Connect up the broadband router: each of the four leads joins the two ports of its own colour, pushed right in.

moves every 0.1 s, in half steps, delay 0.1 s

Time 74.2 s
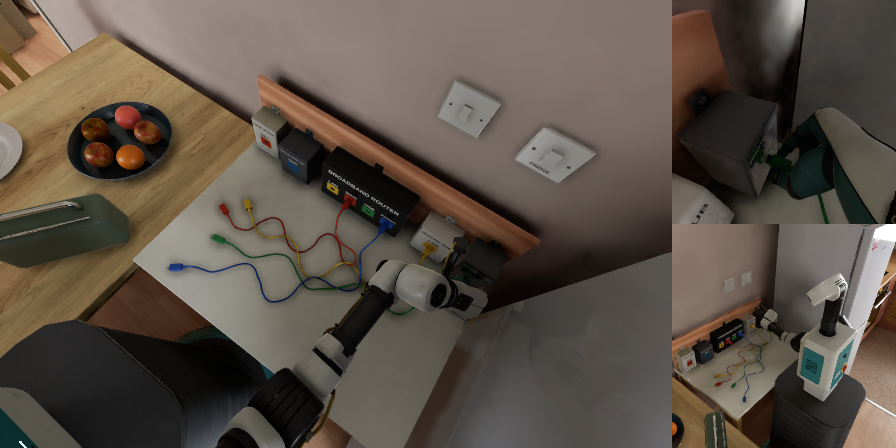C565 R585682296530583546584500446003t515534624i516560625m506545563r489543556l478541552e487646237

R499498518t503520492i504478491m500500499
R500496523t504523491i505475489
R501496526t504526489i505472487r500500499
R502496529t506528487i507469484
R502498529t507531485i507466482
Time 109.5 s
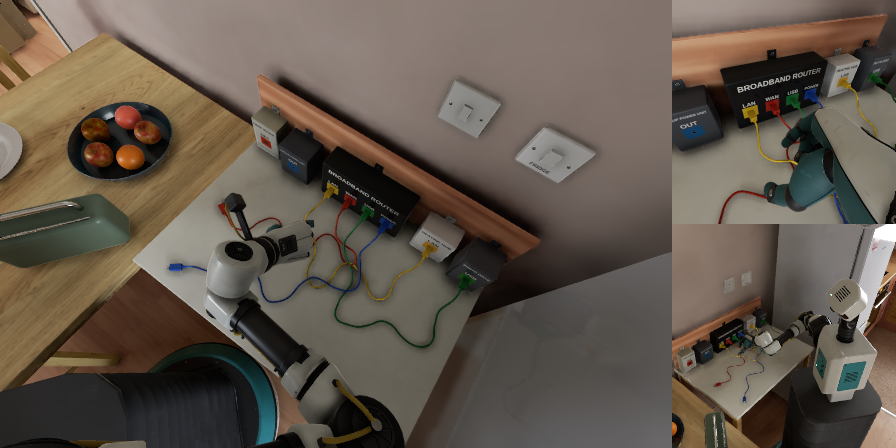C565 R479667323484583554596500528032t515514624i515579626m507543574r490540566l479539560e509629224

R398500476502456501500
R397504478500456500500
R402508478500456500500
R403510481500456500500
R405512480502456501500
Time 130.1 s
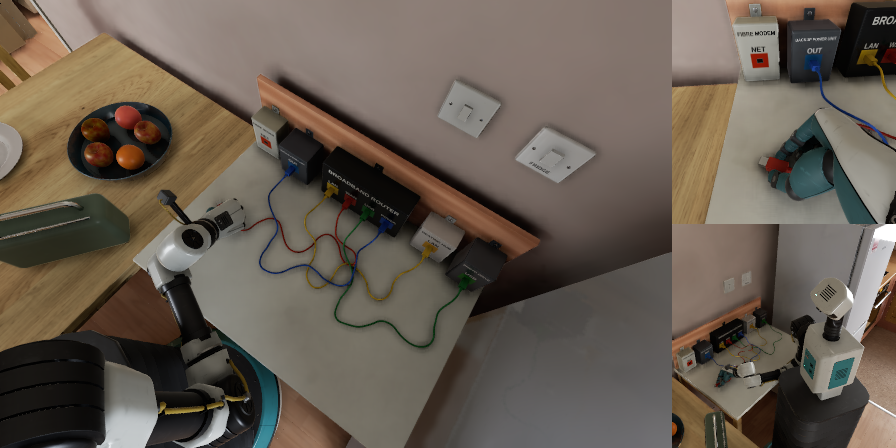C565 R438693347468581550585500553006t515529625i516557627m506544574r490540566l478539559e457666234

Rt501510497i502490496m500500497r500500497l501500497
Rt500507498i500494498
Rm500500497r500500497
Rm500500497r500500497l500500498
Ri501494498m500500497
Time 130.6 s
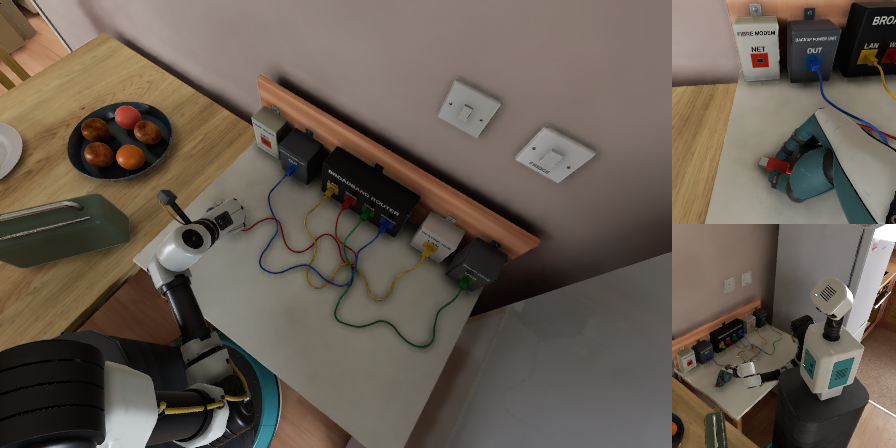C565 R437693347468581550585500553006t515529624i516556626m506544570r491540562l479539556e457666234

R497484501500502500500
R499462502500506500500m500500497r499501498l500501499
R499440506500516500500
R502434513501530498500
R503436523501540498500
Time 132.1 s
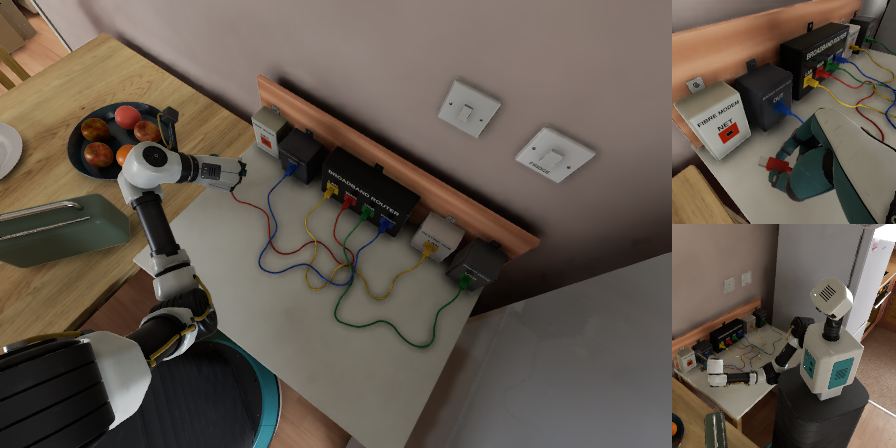C565 R448676370513581557597500478006t515530625i516556626m506544566r490542559l479541553e436663273

R528518555500544500500t501506498
R525518549500538500500t501507498i501492498m500500499
R521514540500534500500t501509498i501491497r500500499
R517512531500526500500t502510497i502490496m500500498r500501498l500500499
R517508526500518500500t502509498i502491497m500501498
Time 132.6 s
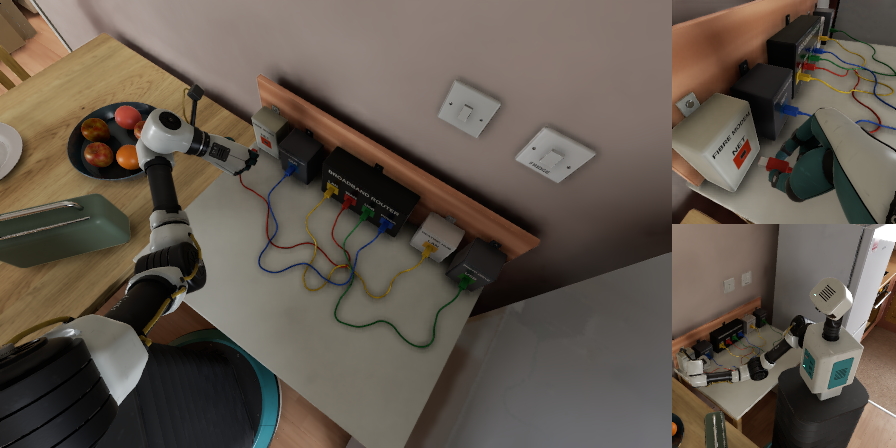C565 R455681383531581550585500447005t515530624i516556626m506544565r490542558l479541553e431652292

R513504517500508500500t501507498i501493498
R508500509t501506498i501494498
Rt501506499m500499501r500499501l500500501
Rm500499502
R498496496
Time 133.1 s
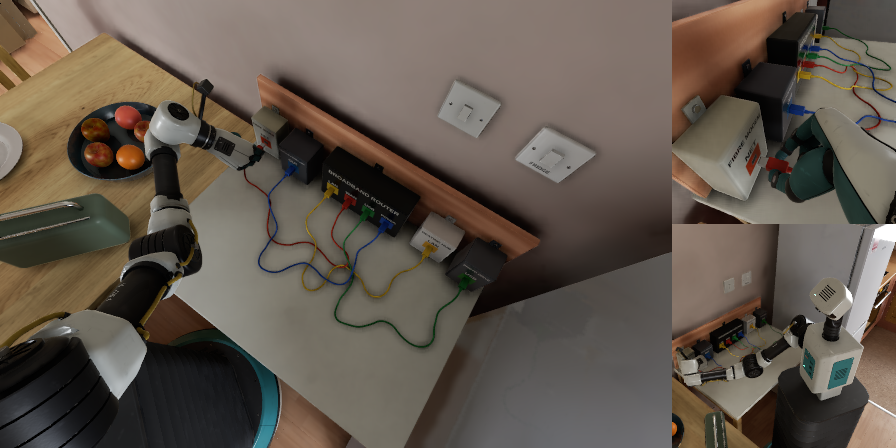C565 R457682386534581548582500443006t516530624i517556626m506544565r490542558l478541553e429647299

hold
hold
R499496495
hold
hold
hold
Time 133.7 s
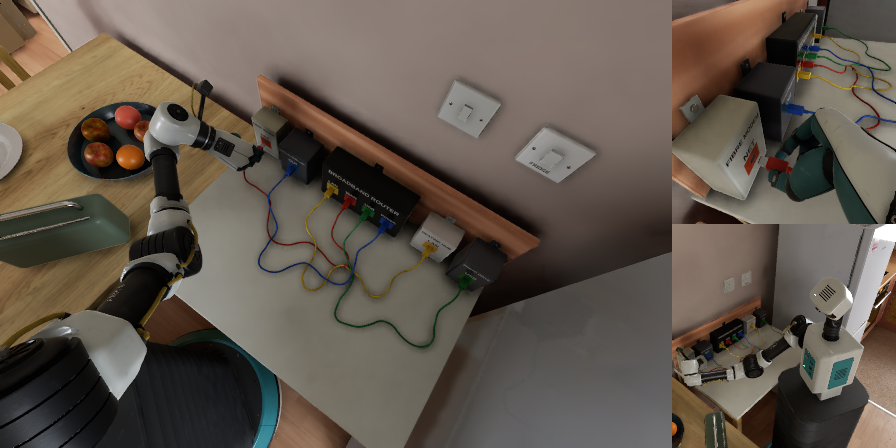C565 R457682386534581548582500443006t516530625i517556626m506544566r490542558l478541553e429647298

hold
R500496500
R502496504
R505496507
R507496508
R507496508
R507494508
R505494507
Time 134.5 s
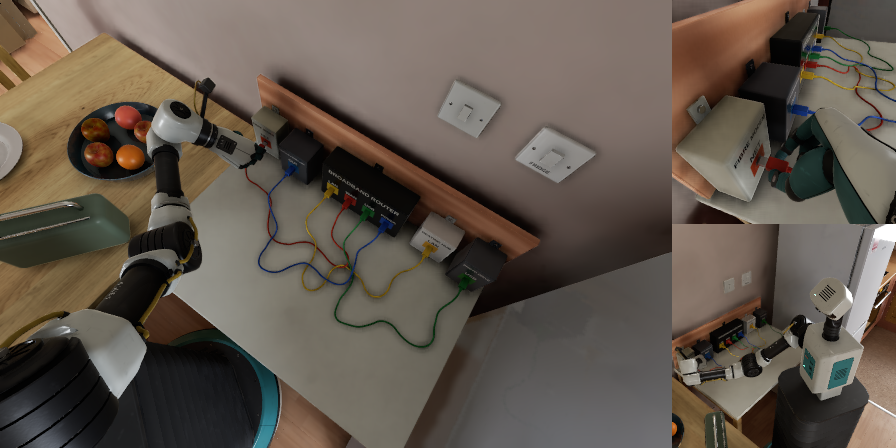C565 R458682388534581548582500443006t516530625i517556626m506544566r490542558l478541553e429645300

R505494507
R506496510
R507496508t502509498i501491497m500500499
R499496495t502510497i501489496r500501499l500500499
Rt503510497m500501498r500501498
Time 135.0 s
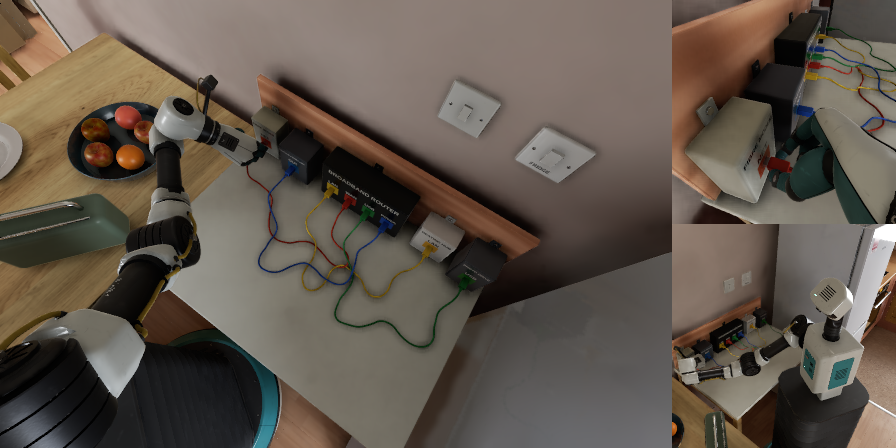C565 R459682390534581548582500443005t515531624i516557626m506544565r490542558l478541553e429644302

hold
Rt501510497l500501499
hold
hold
R496496500t501511497l501500500
R496496502t502520493i504481492m500499501r500500501l501499501
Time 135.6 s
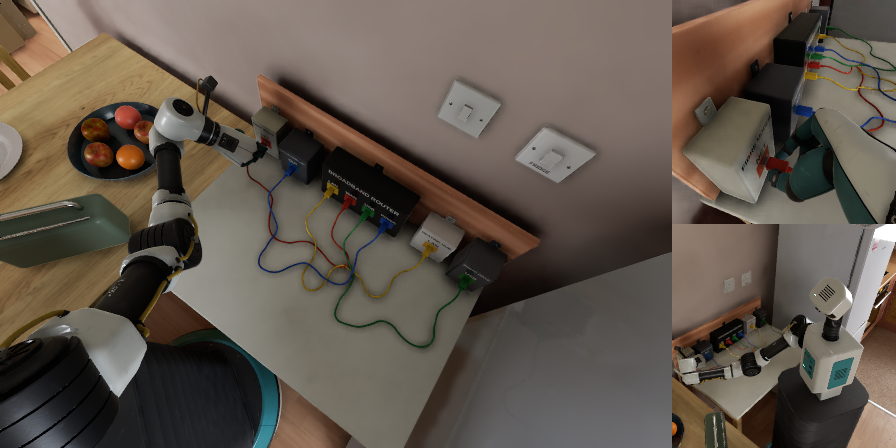C565 R459682389534581548582500443006t516530624i516556626m506545564r490543556l478542551e429644301

R496496507t503525491i505475489m500499500
R500496512t501521493i501477490r499500500l501500500
R501494522t501523491i499473486m500500499l500500499
R504496521t504525489i505469484
R505496524t506528488i507466482r500500499
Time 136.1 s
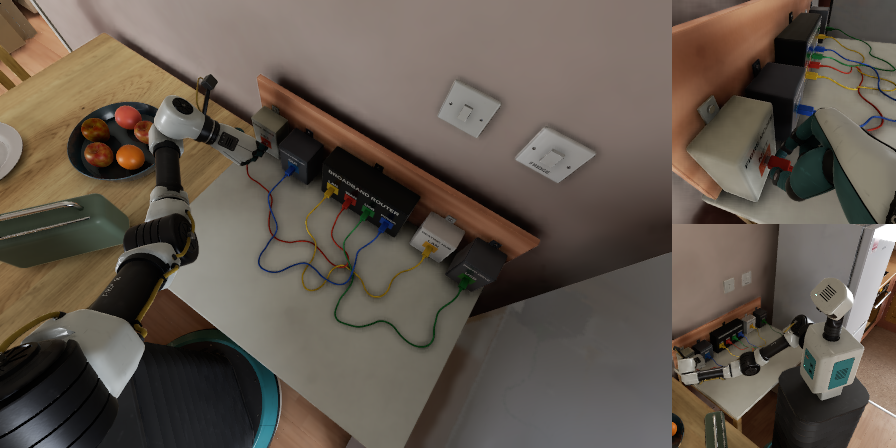C565 R459682390534581547582499442003t514534623i516558626m507545564r490543557l478541551e428641304

R506498526t506530486i508462479
R504498525i508463479
R503498523t505530486
R502498508
R501498494
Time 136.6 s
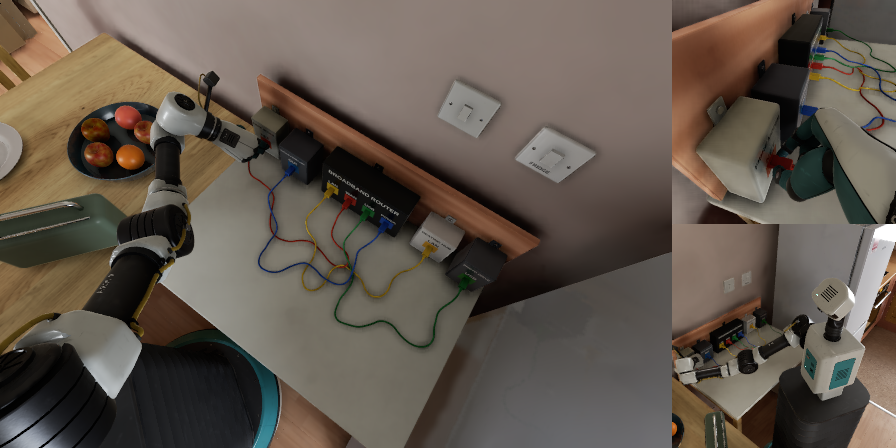C565 R460682392535581547581499442001t513536622i515559626m507545563r490543556l478541551e428639306

R500498493
hold
R499496497t505531485
R498496499502500501500
hold
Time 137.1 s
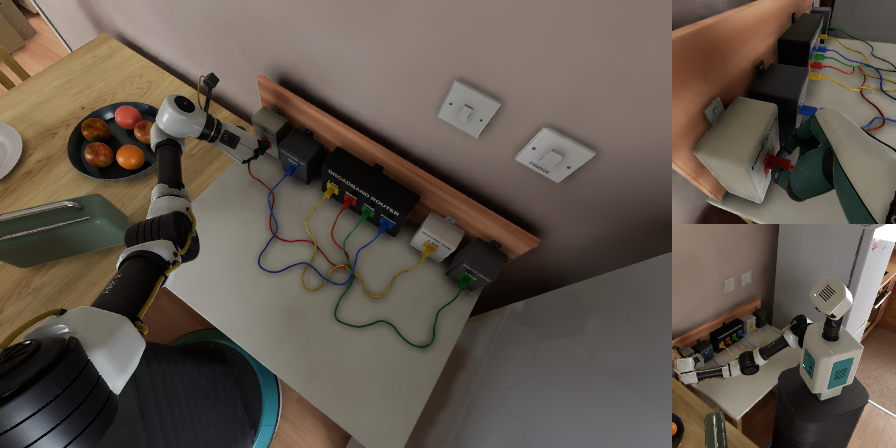C565 R460682391534581548582500443002t515534623i516558626m507545563r490543556l478541551e429642304

hold
R499496497t502517494i504480492
Rt501500500i500499500
Rt500498500i499502500
Rt499496500i498504500
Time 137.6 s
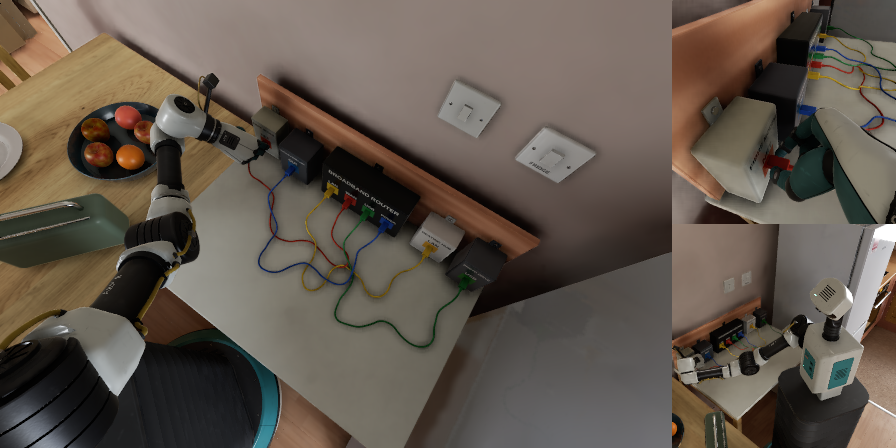C565 R460682391534581548582500442005t515532624i516560627m507545563r490543556l478541551e429642303

Rt499492500i498510499m500500502r500499502l500499501
Rt500492500i498509498m500499505r500497503l501497503
Rt500497501i499505499m500499504r500498506l501498505
Ri500501500m500499507r500499504
Ri500499501
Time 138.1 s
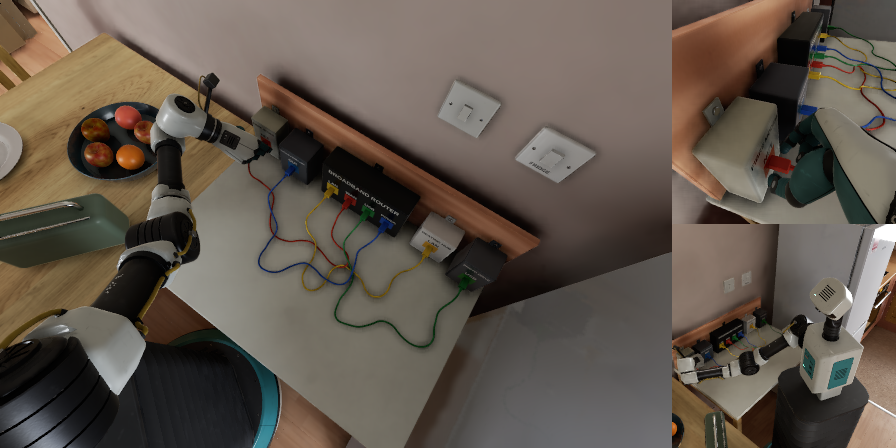C565 R460682391534581548582500443016t515525624i515569625m507543569r490540561l479539555e429642303

Ri500498500m500500505r500500502l500500502
Rr500500502
Rr500500502
Rr500500502l501500502
Rr500500502
Rr500500502
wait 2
R495474493t500488500i500512500
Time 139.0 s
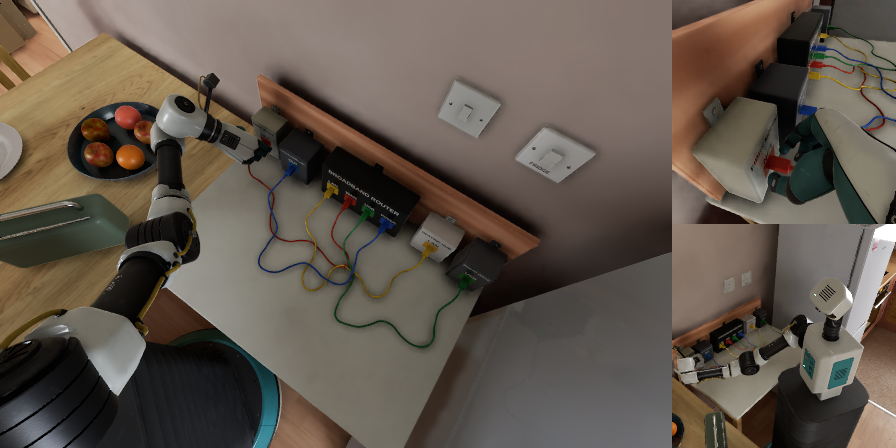C565 R460682391534581548582500442014t515526624i515567625m507543573r490540566l479539559e429642303

R486452488t500483500i500517500
R466428487m500500501
R446422490
R427422502
R420434514
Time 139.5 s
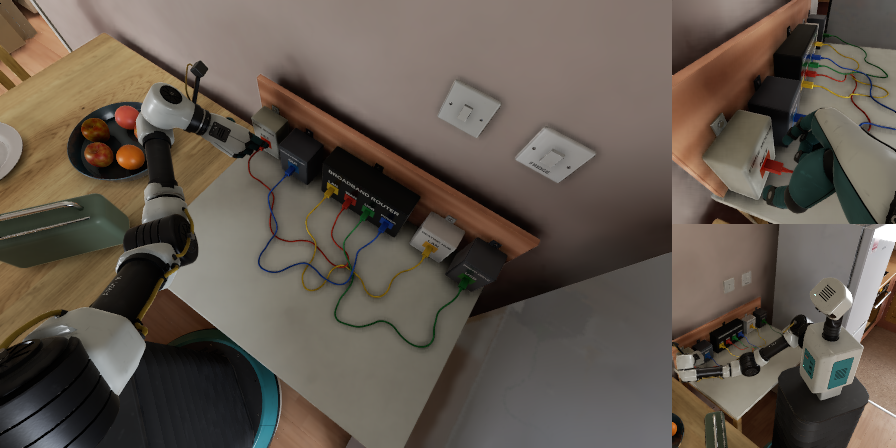C565 R455672389534581548582500443039t515510624i515584625m507543574r490540566l479539559e427643303

R432444525
R449452528
R469460526
R480468518
R491480508
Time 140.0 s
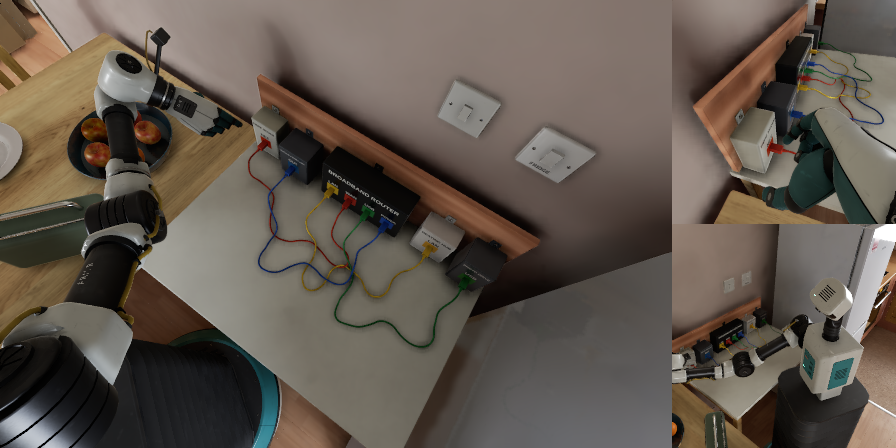C565 R440658396534581548582500442040t515509624i515584625m507543574r490540566l479539559e416630310

hold
hold
hold
hold
hold
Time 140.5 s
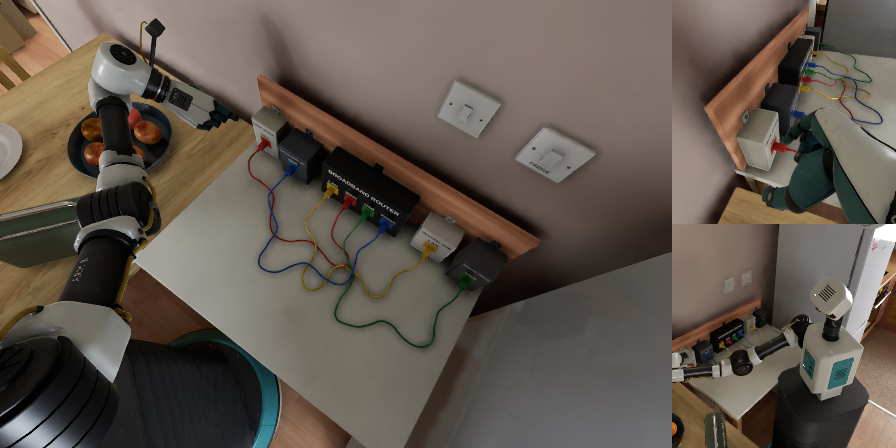C565 R439657396534581548582500442040t515509624i515584625m507543574r490540566l479539559e415629310

hold
hold
hold
hold
hold
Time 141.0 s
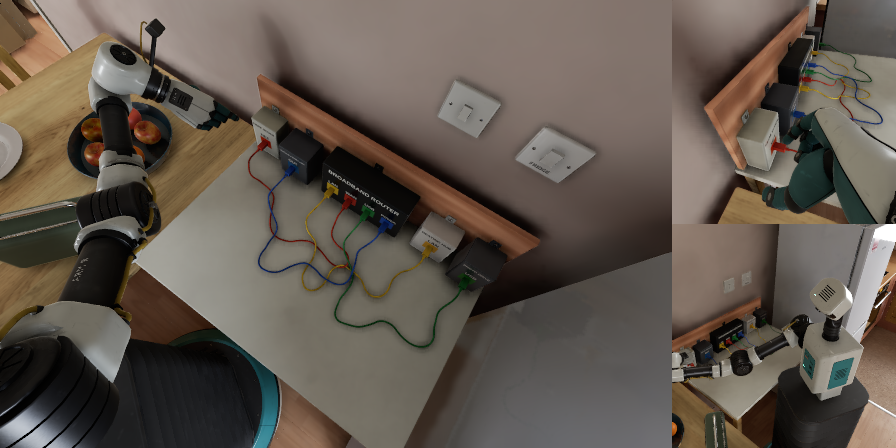C565 R439657396534581548582500443040t515509624i515584625m507543574r490540566l479539559e415629310

done
